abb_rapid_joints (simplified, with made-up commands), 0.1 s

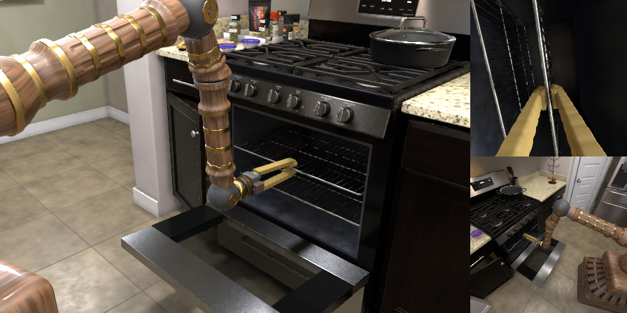R joints 9 73 100 9 -81 -91, 1111 -216 535, 95 -30 -5, 5 -1 100, 6. Camera -202 -693 1196, 81 43 -41, 47 -88 0
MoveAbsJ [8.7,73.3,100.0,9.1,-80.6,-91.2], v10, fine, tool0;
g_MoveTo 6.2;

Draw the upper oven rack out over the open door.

MoveAbsJ [8.2,72.6,105.4,9.5,-85.0,-90.7], v300, fine, tool0;
g_MoveTo 0.0;
